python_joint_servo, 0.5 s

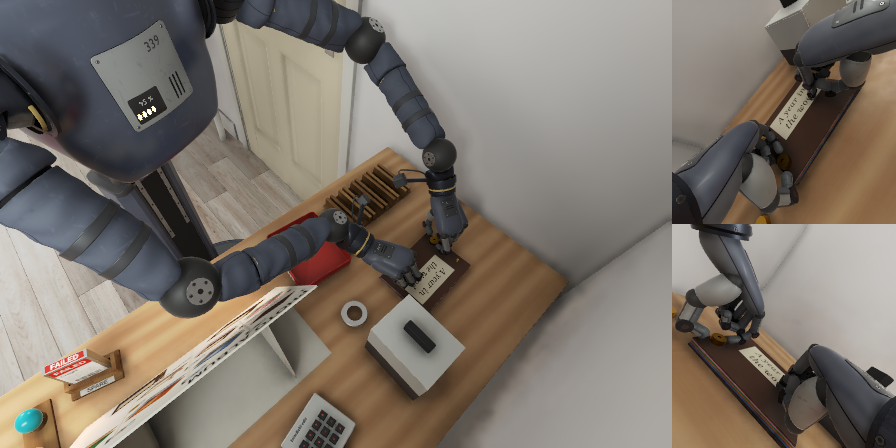R joints 40 -4 -86 62 -32 -63 98, 572 122 21, 52 5 -85, 85 6 52, 0, tips 21 44 80, 17 51 125, 6 44 75, -10 40 66, -22 39 60. L joints 51 46 -77 74 80 -32 -20, 585 249 12, 0 1 -100, -76 65 1, 17, tips 17 -25 106, 17 -69 107, 6 -44 73, -10 -40 65, -22 -39 57. Torso joints 761. Base. Camera 575 -278 743, -25 51 -82, 87 49 3
right.servo_j([0.692, -0.067, -1.502, 1.090, -0.560, -1.106, 1.711])
right.gripper.move(0.000)
right.move_thumb(0.021, 0.044, 0.080)
right.move_index(0.017, 0.051, 0.125)
right.move_middle(0.006, 0.044, 0.075)
right.move_ring(-0.010, 0.040, 0.066)
right.move_little(-0.022, 0.039, 0.060)
left.servo_j([0.884, 0.801, -1.341, 1.288, 1.400, -0.565, -0.348])
left.gripper.move(0.017)
left.move_thumb(0.017, -0.025, 0.106)
left.move_index(0.017, -0.069, 0.107)
left.move_middle(0.006, -0.044, 0.073)
left.move_ring(-0.010, -0.040, 0.065)
left.move_little(-0.022, -0.039, 0.057)
torso.move(0.761)
base.move(0.000, 0.000, 0.000)

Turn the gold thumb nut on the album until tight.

right.servo_j([0.686, -0.077, -1.506, 1.038, -0.548, -1.078, 1.721])
right.move_thumb(0.021, 0.045, 0.080)
right.move_index(0.018, 0.047, 0.123)
right.move_middle(0.006, 0.044, 0.074)
left.servo_j([0.577, 0.685, -0.920, 1.473, 0.447, -0.911, 0.755])
left.move_thumb(0.017, -0.024, 0.107)
left.move_middle(0.006, -0.044, 0.074)
left.move_ring(-0.010, -0.040, 0.066)
left.move_little(-0.021, -0.039, 0.059)
torso.move(0.760)
